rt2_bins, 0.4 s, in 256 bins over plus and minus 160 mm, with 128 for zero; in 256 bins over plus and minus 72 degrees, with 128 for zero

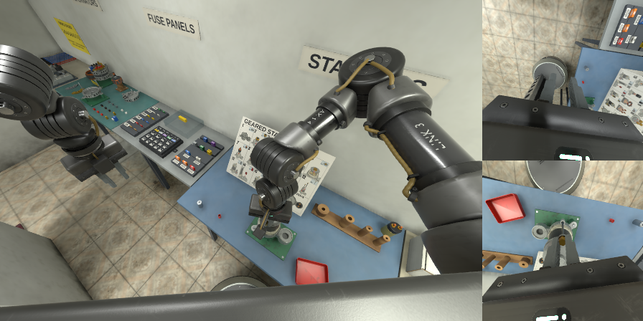R 327 -96 212, -1 0 -100, 28 96 0, 12. L 420 320 356, 0 0 -100, 72 -69 0, 26. Base. Camera 125 -5 779, 62 -4 -78, -6 -100 0

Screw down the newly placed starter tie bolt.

0 127 128 128 128 127 127 204 128 128 128 128 128 128 196 128 128 128
